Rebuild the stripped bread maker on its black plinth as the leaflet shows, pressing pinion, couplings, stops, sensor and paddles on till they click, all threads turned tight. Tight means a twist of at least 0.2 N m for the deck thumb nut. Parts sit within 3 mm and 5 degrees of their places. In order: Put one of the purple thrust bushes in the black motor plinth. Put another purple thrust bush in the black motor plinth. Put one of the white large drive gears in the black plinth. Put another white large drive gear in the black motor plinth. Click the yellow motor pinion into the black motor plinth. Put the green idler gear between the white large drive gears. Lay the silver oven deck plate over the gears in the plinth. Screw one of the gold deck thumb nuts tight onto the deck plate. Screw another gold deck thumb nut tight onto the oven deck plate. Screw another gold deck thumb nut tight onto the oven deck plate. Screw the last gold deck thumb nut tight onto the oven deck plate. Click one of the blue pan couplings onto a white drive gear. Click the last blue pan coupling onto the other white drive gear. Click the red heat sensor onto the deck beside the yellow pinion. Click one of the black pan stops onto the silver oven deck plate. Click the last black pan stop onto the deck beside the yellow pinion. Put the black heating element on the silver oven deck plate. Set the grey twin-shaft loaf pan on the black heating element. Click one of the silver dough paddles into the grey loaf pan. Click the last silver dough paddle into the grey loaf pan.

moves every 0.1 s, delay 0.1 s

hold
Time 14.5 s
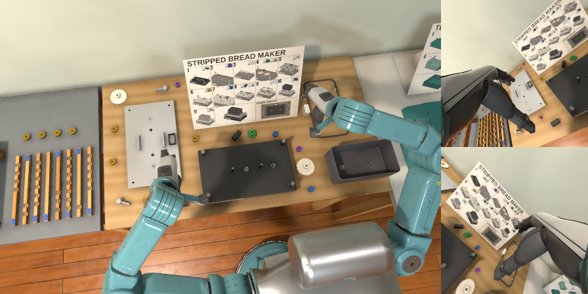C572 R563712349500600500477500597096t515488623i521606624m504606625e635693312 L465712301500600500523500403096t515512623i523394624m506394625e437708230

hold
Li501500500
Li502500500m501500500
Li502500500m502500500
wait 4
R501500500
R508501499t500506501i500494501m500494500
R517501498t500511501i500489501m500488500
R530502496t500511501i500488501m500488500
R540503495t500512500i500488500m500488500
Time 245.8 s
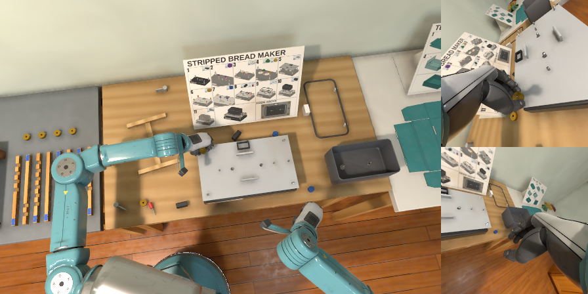C572 R554729274500600500569500572026t515526625i524567626m507567626e588705208 L480769339499600500414500449015t518468624i523435625m506439624e389724308

L502499498500519499500
L502499498500519500500t497472488
L502499498500519500500
L502499497500520500500t493472488m500509496
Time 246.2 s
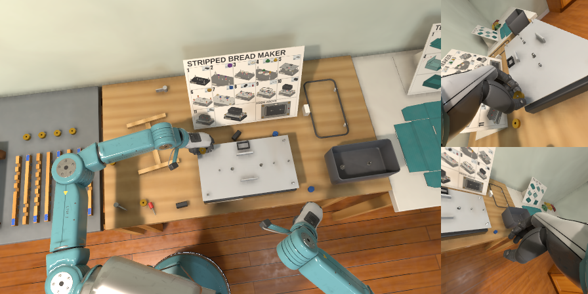C572 R554729274500600500569500572026t515526625i524567626m507567626e588704208 L480769339500600500404500474014t522467624i525436625m506441624e390725308

L502499496500519500500
L502499496499512500500
hold
L502499496t491472488
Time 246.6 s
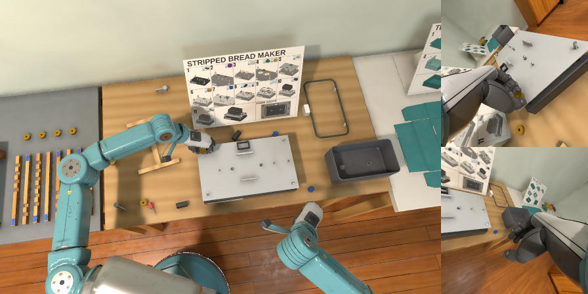C572 R554729274500600500569500572026t515526625i524567626m507567626e588704208 L480769339500600500400500493013t522467624i525436625m505441624e392727308

L502499496500502500500
hold
Lt490472488m501507497
hold
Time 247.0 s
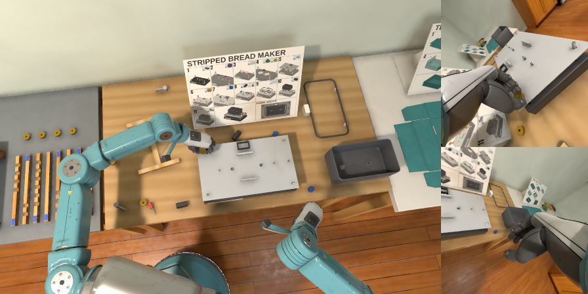C572 R554729274500600500569500572026t515526625i524567626m507567626e588704208 L480769339501600500400501494013t521467624i525436625m505441624e392727308

Lt489472488
hold
L500500499500500500500
hold
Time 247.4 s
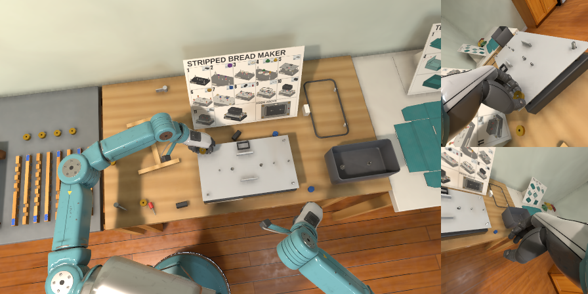C572 R554729274500600500569500572026t515526625i524567626m507567626e588704208 L480769339501600500400501494014t519468624i525436625m505441624e392727308

Lt491472487
L501500499
L500500500500500500500
hold
Lt490472487
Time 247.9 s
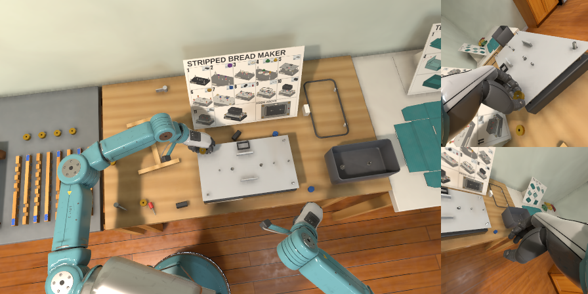C572 R554729274500600500569500572026t515526625i524567626m507567626e588704208 L480769339501600500400501492014t518467624i525436625m506440624e392727308

hold
L500500500500500500500t495481493i497513496m500506498
L501500498500494501500t498494498i499504499m500502499
L502499495499489501500t511505502i500499500m500498500
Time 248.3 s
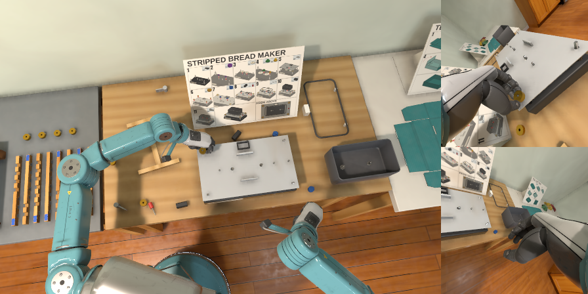C572 R555729274500600500569500572026t515526625i524567626m507567626e588704208 L480769340501600500401501488011t508464622i525435626m506441624e391727308

L502499495499491501500t510505502i500498500m500497500
Lt508503501i500498500m500497500
L501500497t505501500i500497500m500498500
Lt501506500i500494500m500494500
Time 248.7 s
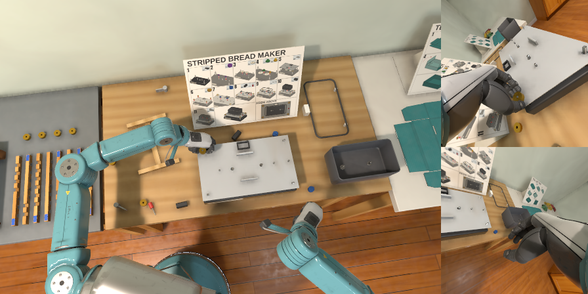C572 R554729274500600500569500572026t515526625i524567626m507567626e588704208 L480769339500600500402500480022t517471625i525433626m505436625e391726308

Lt499508500i499495500m501492500
Li499498500m501492500
Lt498503500i499500500m501496501
hold
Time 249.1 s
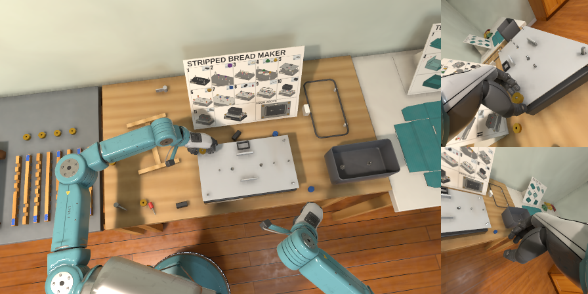C572 R554729274500600500569500572026t515526625i524567626m507567626e588704208 L480769338500600500402500481035t516478625i524429626m506428625e391726308

Rt500501500i500499500m500499500 Lm500501500
R496501504500499500500t500496500i500505500m500505500 L500495500m500501500
R490504510500497500500t501494500i500506500m500506500 L499487500t500499500
R481507519500495500500 L491481496
R472510528500493500500 L478479491
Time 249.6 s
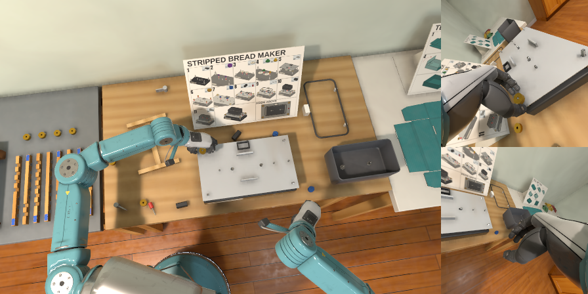C572 R552730277500600500567500574035t515522625i524572626m507572626e587703213 L480766338500600499402500481034t515478625i524429626m506429625e389724308

R465513534500491500500 L465483485
R462514537500489500500 L456492480e453495488
R461514538501489500500e483493540 L452498478500500500500
R461514538501489500500e480495540 L451499477
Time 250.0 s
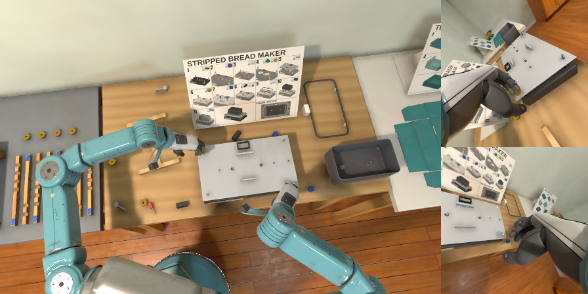C572 R537736291500600499557501582038t515520625i524573626m507573626e580699231 L464760331500600500402500480034t516478625i524429626m506429625e371722303

R461514539501489501500e476497540 L451500477
R461515539501489501500e476499537 L451500477
R461515539501489500500 L451500478
R461514538501489500500 L450499478
